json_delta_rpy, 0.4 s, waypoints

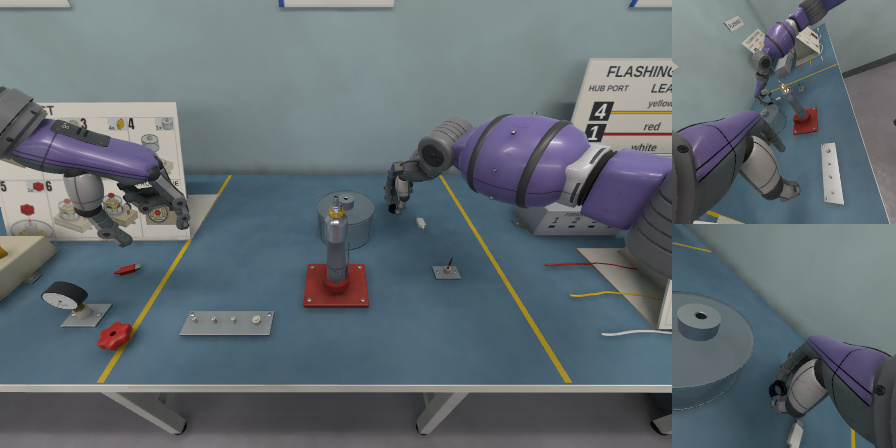R 714 -144 50, 0 0 -100, 97 23 0, 19, tips 15 27 124, 23 63 125, 6 60 126, -10 41 61. L 450 235 203, 0 1 -100, -49 87 0, 32, tips 15 -14 124, 15 -79 126, 6 -44 74, -10 -40 65. Base. Head 0 40. Camera 202 0 420, 77 0 -64, 0 -100 0

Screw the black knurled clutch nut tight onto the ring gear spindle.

{"right": {"position": {"x": -46.0, "y": 32.0, "z": 71.1}, "rotation": {"roll": 0.0, "pitch": 0.2, "yaw": 14.1}, "grip": 0.04, "thumb": {"thumb_x": 0.0, "thumb_y": 8.9, "thumb_z": -2.1}, "index": {"index_x": -0.5, "index_y": -3.2, "index_z": -0.9}, "middle": {"middle_x": -0.3, "middle_y": -3.8, "middle_z": -1.4}, "ring": {"ring_x": 0.0, "ring_y": 0.9, "ring_z": -3.0}}, "left": {"position": {"x": -0.1, "y": 0.0, "z": 0.0}, "thumb": {"thumb_x": -0.3, "thumb_y": -0.2, "thumb_z": 0.1}, "index": {"index_x": -0.2, "index_y": -0.1, "index_z": 0.0}, "middle": {"middle_x": 0.0, "middle_y": 0.0, "middle_z": 0.1}, "ring": {"ring_x": 0.0, "ring_y": 0.0, "ring_z": 0.1}}, "head": {"pan": -0.1, "tilt": 0.0}}
